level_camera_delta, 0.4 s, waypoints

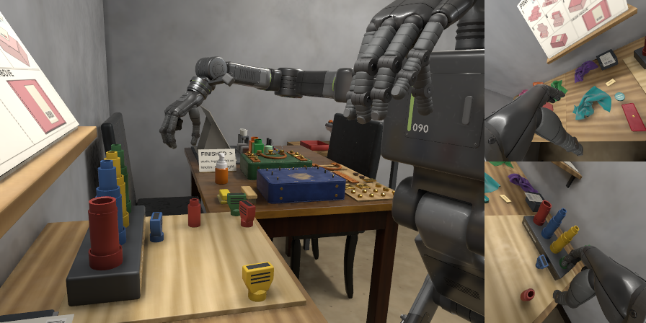R -157 177 992, -1 100 0, -75 -1 -66, 52, tips 15 13 124, 24 80 125, 7 80 125, -10 40 66, -21 39 59. L 163 28 400, 0 100 0, 84 0 54, 96, tips 15 12 123, 21 -106 124, 4 -106 125, -13 -107 122, -28 -104 102. Base. Camera 434, 0 22 97, 100 -2 0

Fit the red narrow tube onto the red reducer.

R528647509500497499501t500500500i500500500m500500500r500500500l500500500 L500500500 B500500500
